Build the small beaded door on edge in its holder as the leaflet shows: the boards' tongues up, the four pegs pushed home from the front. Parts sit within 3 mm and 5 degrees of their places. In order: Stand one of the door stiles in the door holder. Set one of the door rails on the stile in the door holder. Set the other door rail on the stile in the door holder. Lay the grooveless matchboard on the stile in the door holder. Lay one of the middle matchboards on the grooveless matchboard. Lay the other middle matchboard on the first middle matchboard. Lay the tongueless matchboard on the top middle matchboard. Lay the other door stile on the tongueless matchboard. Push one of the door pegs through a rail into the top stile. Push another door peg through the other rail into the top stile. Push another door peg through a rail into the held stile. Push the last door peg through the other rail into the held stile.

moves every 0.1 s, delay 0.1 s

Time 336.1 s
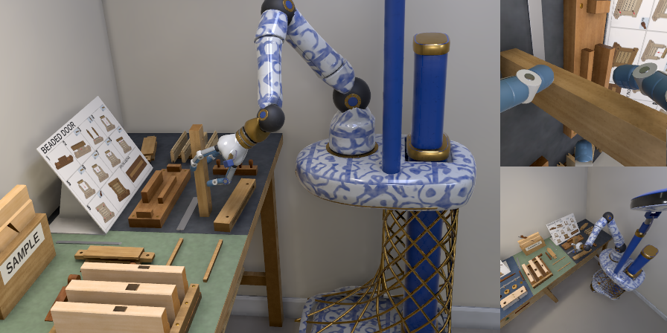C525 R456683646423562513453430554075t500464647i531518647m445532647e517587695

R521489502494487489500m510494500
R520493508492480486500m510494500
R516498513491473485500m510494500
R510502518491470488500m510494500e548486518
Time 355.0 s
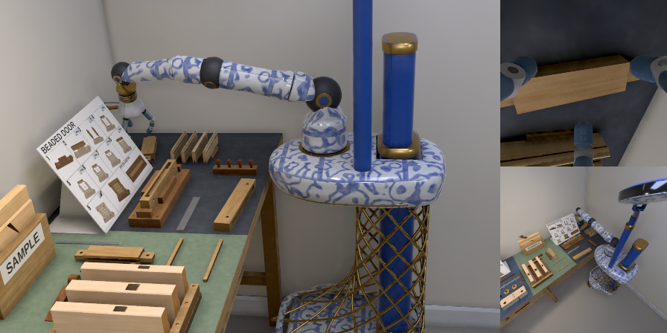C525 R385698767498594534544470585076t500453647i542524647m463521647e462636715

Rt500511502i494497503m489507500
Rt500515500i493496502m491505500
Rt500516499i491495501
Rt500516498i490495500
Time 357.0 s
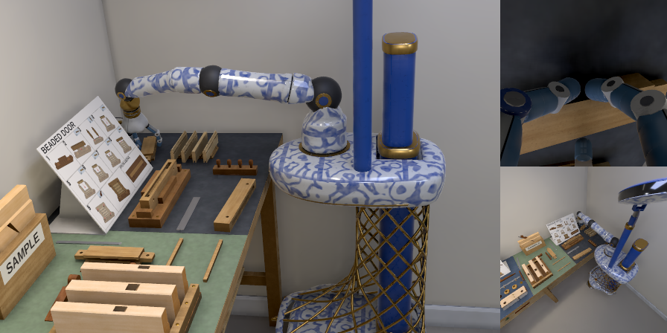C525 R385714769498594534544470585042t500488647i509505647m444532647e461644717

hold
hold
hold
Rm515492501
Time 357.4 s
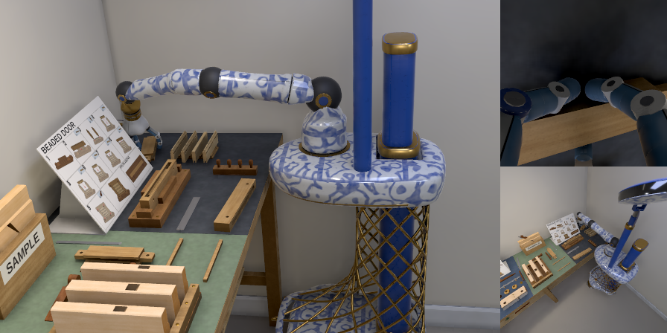C525 R385716770498594534544470585042t500488647i509505647m444532647e461645717

hold
Rm515492500
Rm514492499
Rt500501500i498500500m514491499
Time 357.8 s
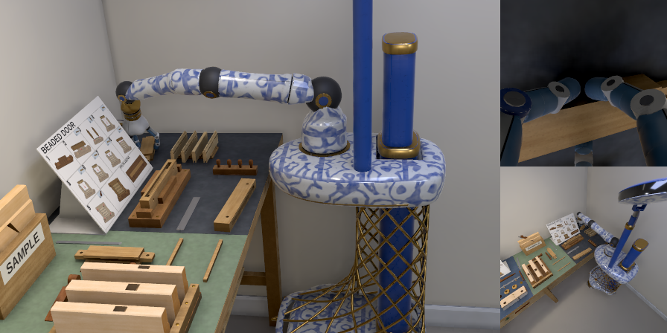C525 R385715770498594534544470585033t500488647i510504647m457525647e461644717

Ri496501499m514491498
Rt500502499i494502499m514491498
Rt500503498i493503498
Rt500504498i491504497m514492498
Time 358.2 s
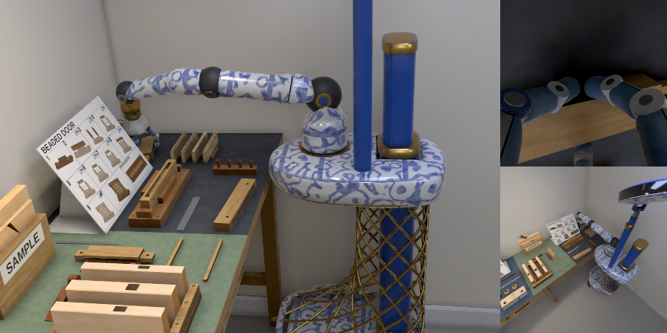C525 R385715770498594534544470585032t500487647i510504647m459524647e461644717

Rt500505497i490505496
hold
hold
R501494500
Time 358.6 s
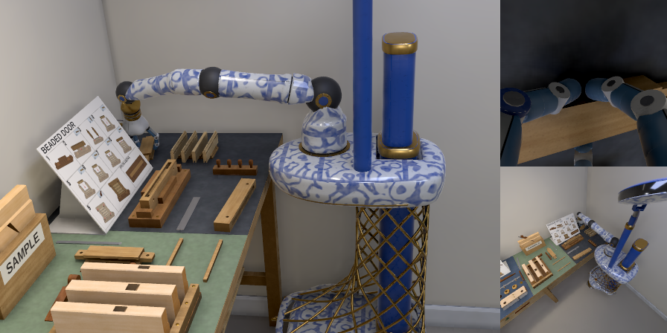C525 R385716770498594534544470585031t500489646i509505647m458524647e461645717

R502486500
R504472501
R509460502
R520454501
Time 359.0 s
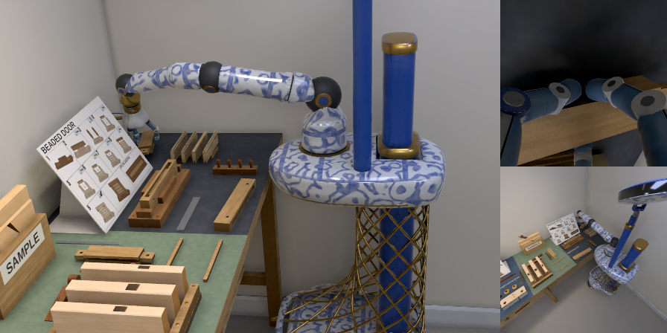C525 R387707770497594534544471585031t500489646i509506647m458524647e461640716

R530454498
R540459494e522447469
R545468492e526452469
R537479493e523464479
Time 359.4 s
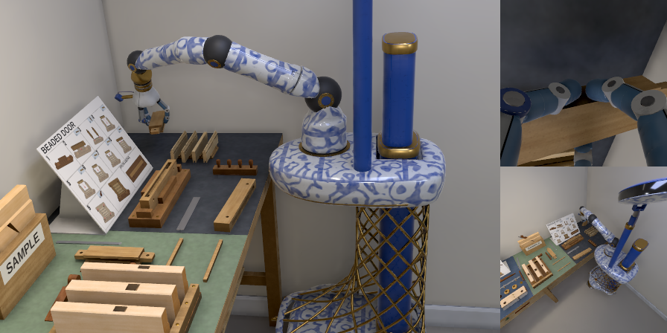C525 R401689768497594534545471585031t500489646i509506647m458524647e468618705

R525488495e516478489
R513494498
hold
hold
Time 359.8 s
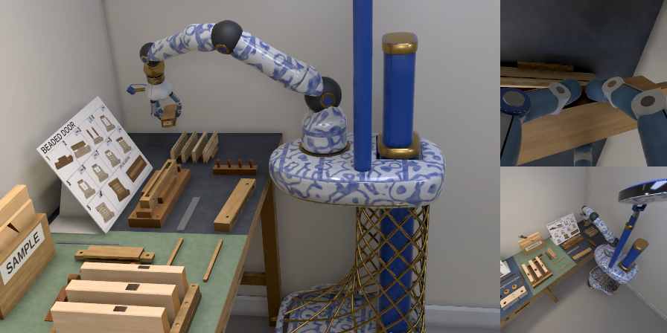C525 R410684766497594534545471585031t500489646i509506647m458524647e476606699

hold
hold
hold
B499503500
B496508500
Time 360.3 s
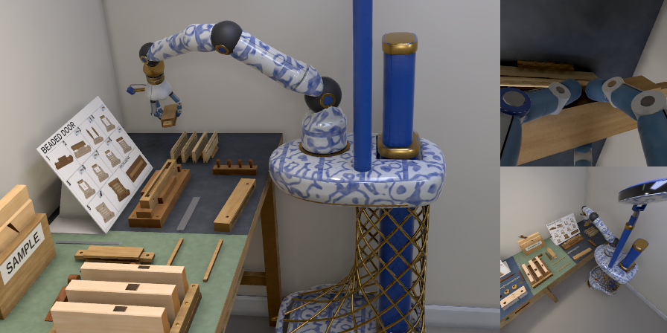C525 R410684766498594534545471585031t500489646i509506647m458524647e476606699

B493514500
B491520500
B489525500
B486530501
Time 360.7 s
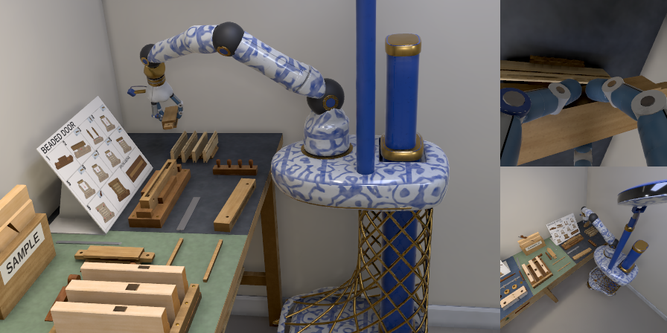C525 R412684760498594534545471585031t500489646i509506647m458524647e477606693

B484534501
B483537500
B482539500
B481541500
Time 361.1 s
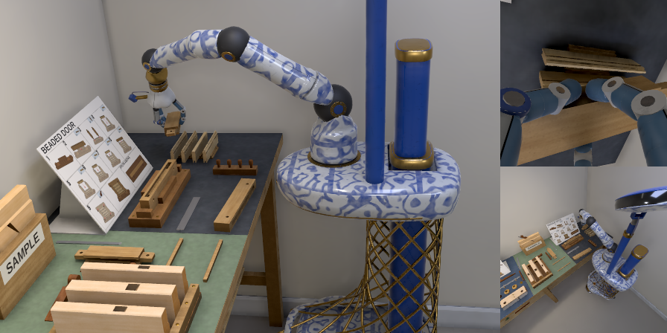C525 R416684742498594534545471585031t500489646i509506647m458524647e483606673

B480542501
B480542501
B480542500
B482539500
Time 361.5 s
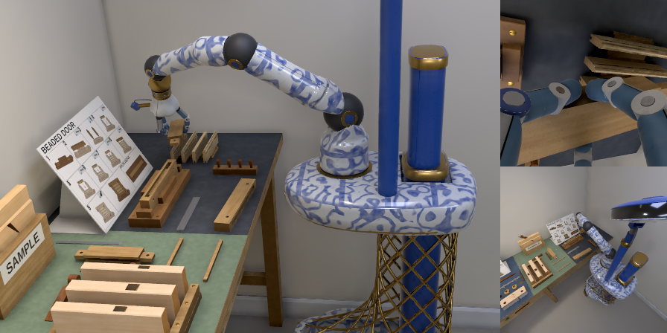C525 R421684725498594534544471585031t500489646i509506647m458524647e487606658

B483537500
B484534500
B486529500
B489524501
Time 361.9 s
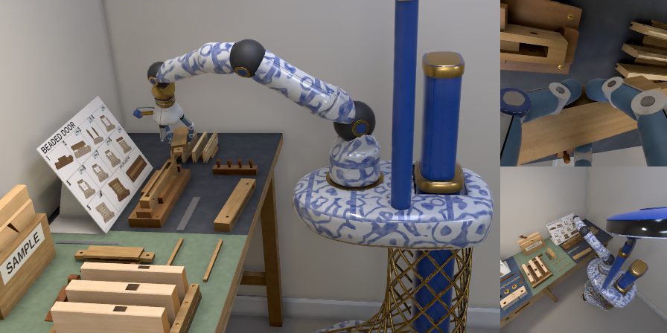C525 R426684707498594534544471585031t500489646i509506647m458524647e491606640

B491518501
B494513500
B497508500
hold
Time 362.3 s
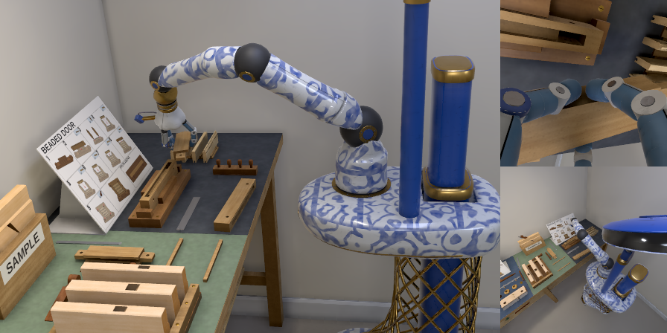C525 R428684698497594534544471585031t500489646i509506647m458524647e494606631

hold
hold
hold
hold
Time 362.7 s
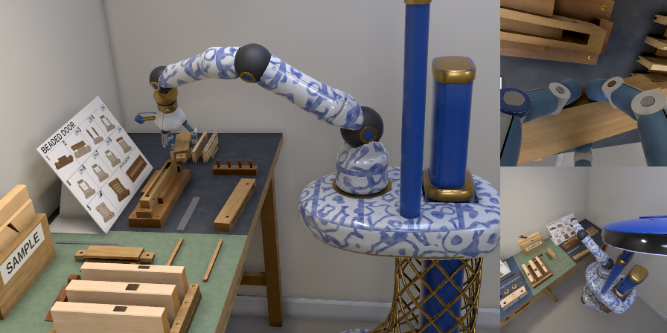C525 R428684697497594534544471585031t500489646i509506647m458524647e494606630

hold
R500499500501495499500
R500498500501490499500
R500496501502483498500
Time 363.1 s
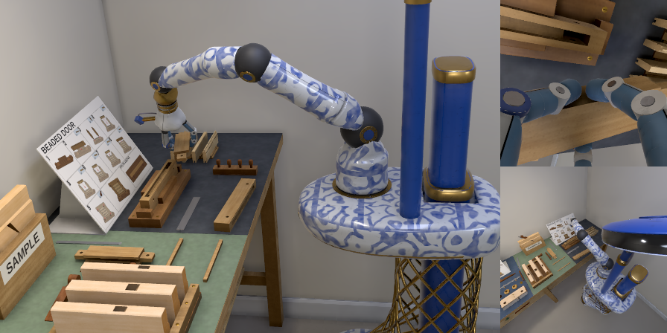C525 R428684697497594535540470587031t500489646i509506647m458524647e494606630

R500495502504476497500
R500496501505473496500
R500495501506471496500
R500495502506471496500
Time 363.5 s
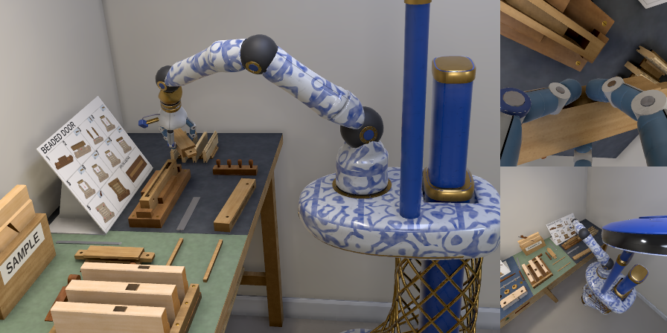C525 R427682698487591538499461592031t500489646i509506647m458524647e500600631

R500495502507471496500
R500496501508471496500
R500496501509472496500
R500495501509472495500
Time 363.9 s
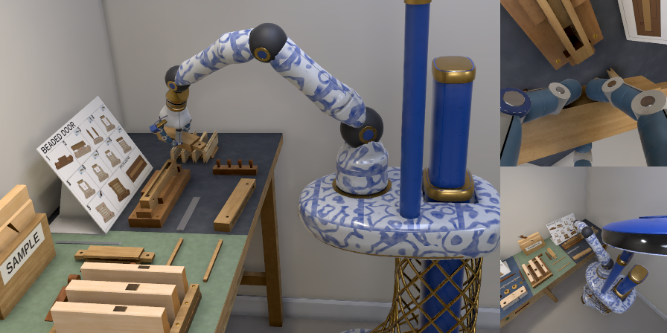C525 R427681699476588540462454580031t500489646i509506647m457524647e504595633

R500495502510472495500
R500495502511472496500
R500496502511473496500
R500496502512473495500
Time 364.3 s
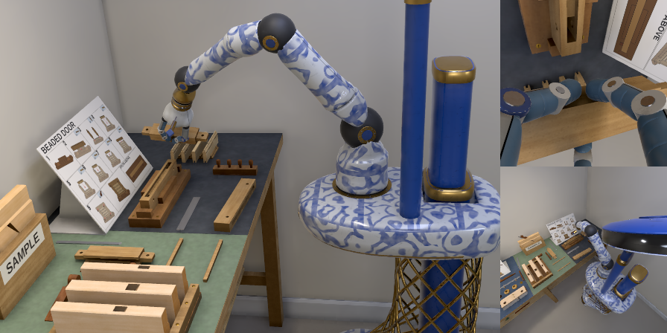C525 R427679700465584542430447549031t500489646i509506647m457524647e509590636

R500496502513473495500
R500496501514474496500
R500496501514474496500
R500495502515474496500
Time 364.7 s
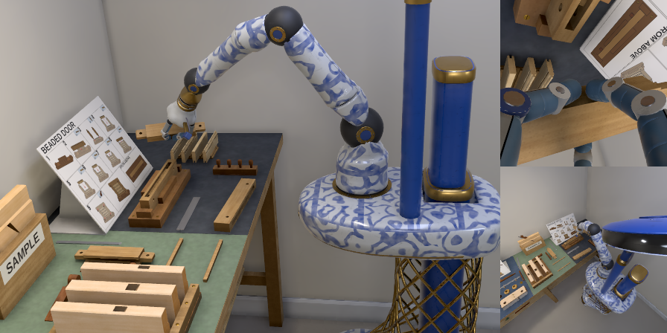C525 R426677700454578542415448505031t500489646i509506647m458524647e514587639

R500496503515475496500
R500496502516475496500
R500496502517476496500
R499496502518476497500
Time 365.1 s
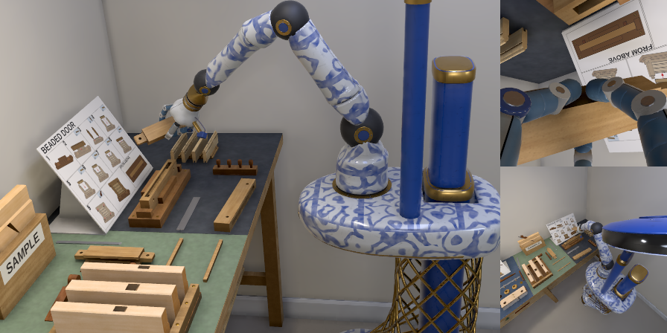C525 R426675702443571541420461455031t500489646i509506647m458524647e519584643

R500496502518476497500
R500496503518477497500
R500496503519478497500
R499497502520478497500
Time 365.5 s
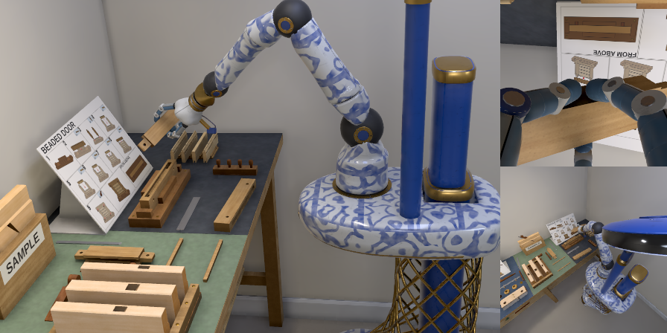C525 R425674703432563538440483422031t500489646i509506647m458524647e520584643

R499496502521478498500
R500496503521479498500
R499496503522480498500
R499497504522480499500
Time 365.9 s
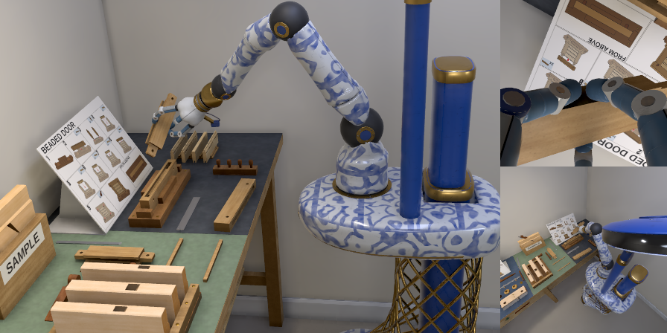C525 R425672704424555534469514406031t500489646i509506647m458524647e517585639

R499496504522480500500
R499497504523481500500
R499497503524481501500
R499499504524481501500
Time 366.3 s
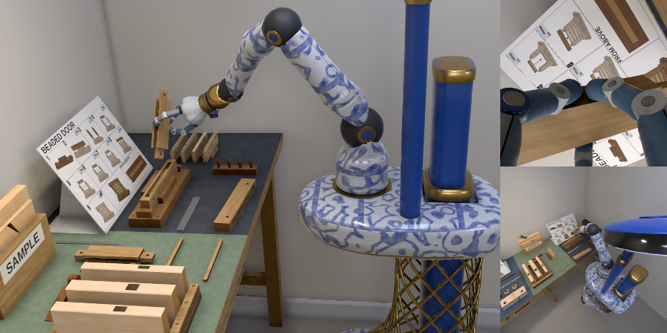C525 R424671705416547528494544410031t500489646i509506647m458524647e513587638

R499501504524482501500
R499502503523484502500
R499503502521485503500
R500503502516488502500
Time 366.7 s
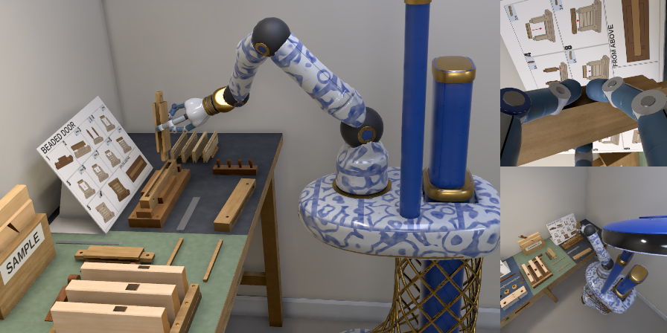C525 R423671706409536519517575436031t500489645i509506647m458524647e504595638

R500502502511492502500
hold
hold
R501500500500500500500
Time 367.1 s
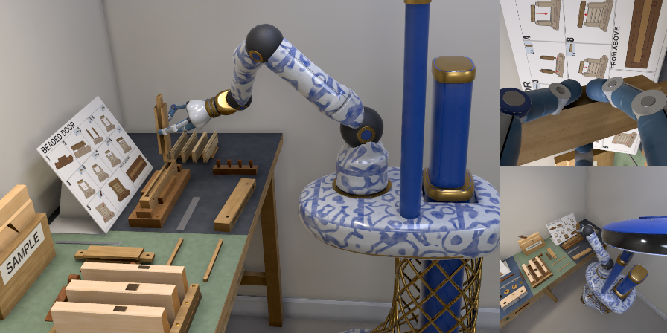C525 R423672706407534516520581445031t500489645i509506647m458524647e502597639

hold
R500500500
R500501500500501500500
R500503500500502499500
R501504500501502499500
R501504500501502499500
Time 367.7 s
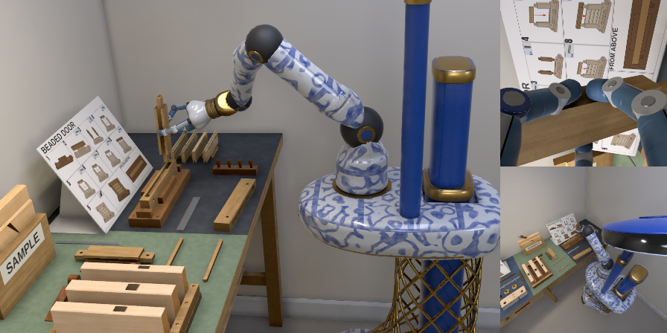C525 R423673706408534518520581445031t500489645i509506647m458524647e502597638

R501504500500502499500
R501505500500502499500
R501505500
R500504500500501500500
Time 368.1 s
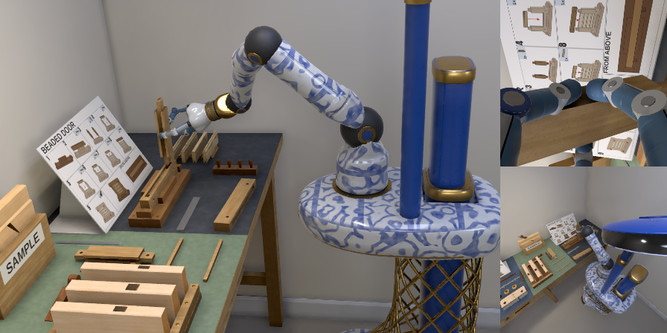C525 R423675706409535521519582446031t500489645i509506647m458524647e501598637

R500503500
R500503500
R500503502
R501503503
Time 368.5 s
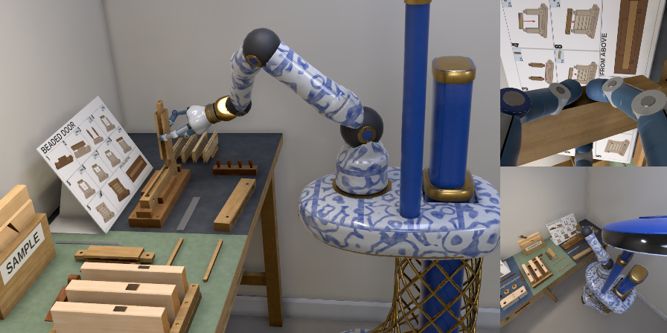C525 R423677706409535521519582445031t500489645i509506647m458524647e500599637

R501503502
R500503501
R500504500
R500505500
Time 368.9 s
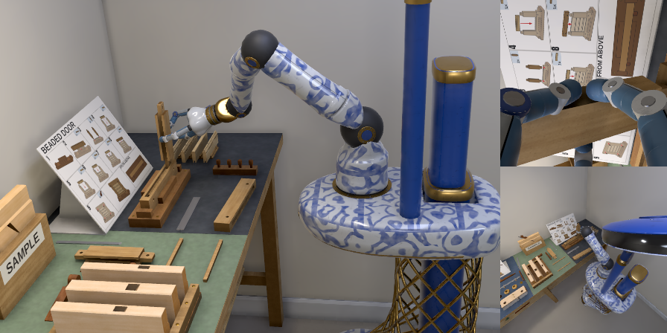C525 R423678707409535521519582445031t500489645i509506647m458524647e498601638

R500505500
R500505500
R501505499
R501505499
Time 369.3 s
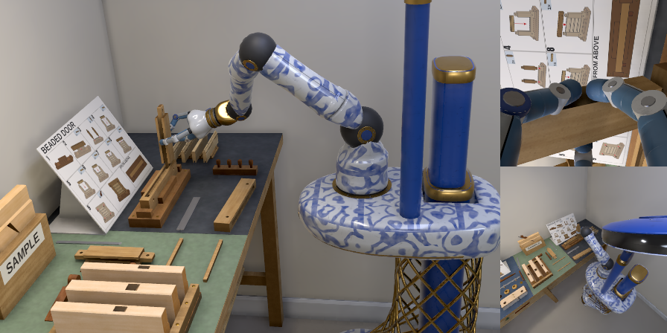C525 R423681707409535521519582445031t500489645i509506647m458524647e497602638

R500506500
R500506500
R500505500
R500504500
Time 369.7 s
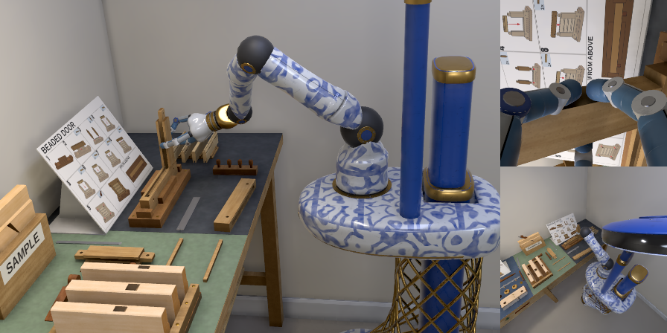C525 R423683707409535521519582445031t500489645i509506647m458524647e496604638

R500504500
R500499500t500498502i500499501
Rt500497503
Rt500497504i500501502
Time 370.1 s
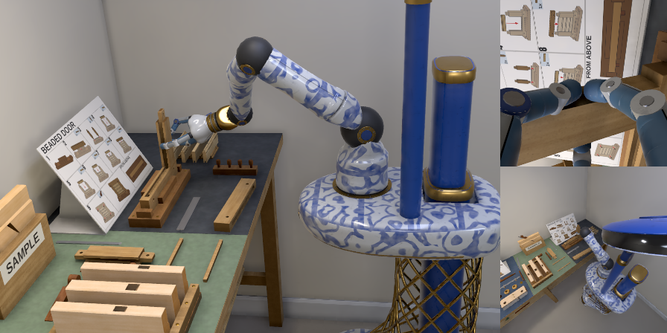C525 R424683707409535521519582445031t500489646i509504646m457523647e496604638

Rt500499502i498502500
Rt500502499i496504499
Rt500505496i493505497
Rt500506494i493506497m487507500
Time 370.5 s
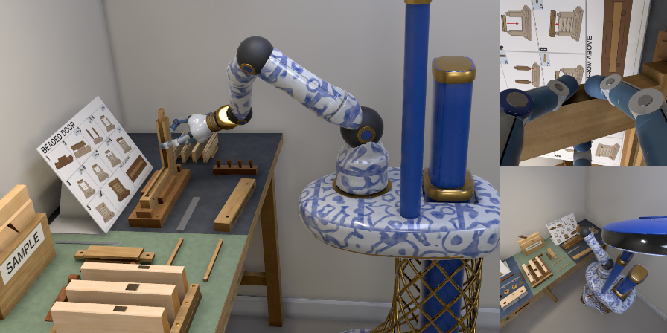C525 R423683707409535521519582445033t500486649i511504648m459522647e496604638

Rt500506493i492506496m485508499
Rt500506493i492505496m485507499
Rt500500501i496501498m485507497
Rt500497504i500497501m495503500
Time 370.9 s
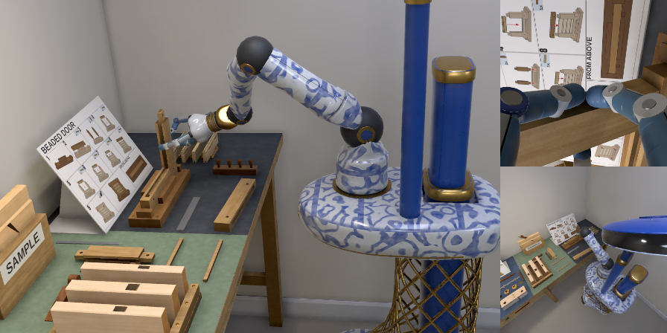C525 R423683707409535521519582445039t500493641i504508644m442531647e496604638

Rt500496505i503494502m501500501
Ri505491502m505498502
Ri505494502m504498501
Ri501501500
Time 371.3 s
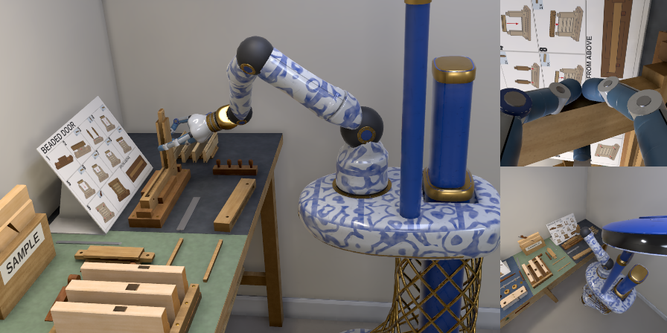C525 R423683707409535521519582445042t500489646i509501647m442531647e496604638

Ri499504500m501500500
Rm500501499
hold
Ri500501500m500501499
Rm500501500
R502499501
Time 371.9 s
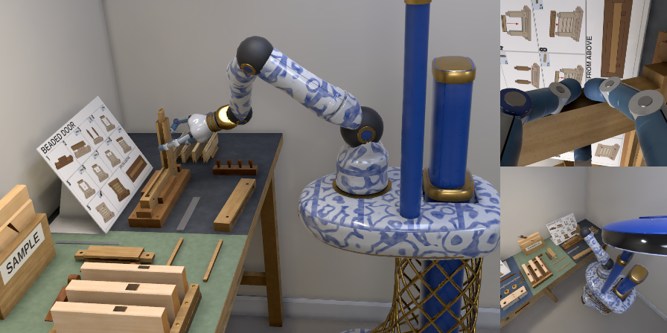C525 R423683707409535521519582445041t500489646i509504647m444532647e496604638

R506498501
R513495500
R518492494498500499500
R521492484493501498500
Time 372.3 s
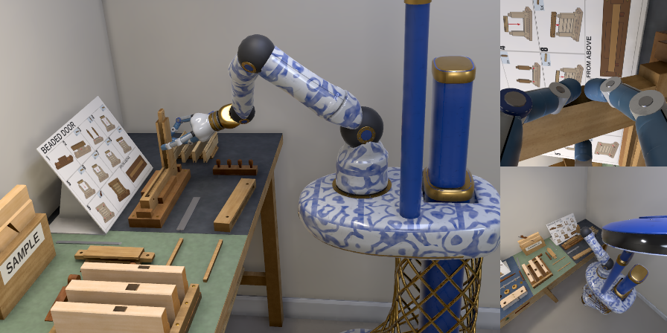C525 R428682707409536521519581445042t500489646i509505647m443532647e499600638

R517493472488500496500
R508496459484499493500
R499500450484498491500
R492504445486496489500
